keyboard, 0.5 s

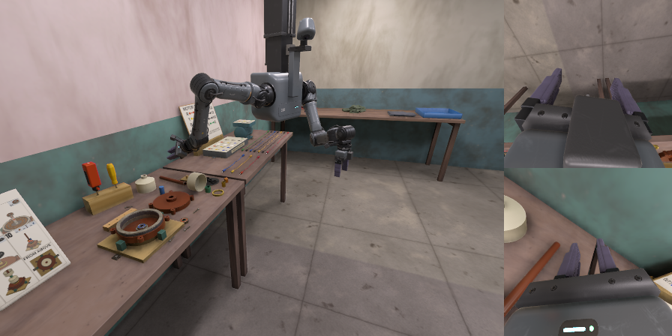R -489 433 1290, -83 45 34, -4 -64 76, 33. L 462 502 1145, 0 100 0, -65 0 -76, 94. Base. Camera 1374, -1 38 93, 100 3 0

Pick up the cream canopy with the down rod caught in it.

R> d8 f13 s15 i11 q10 l14
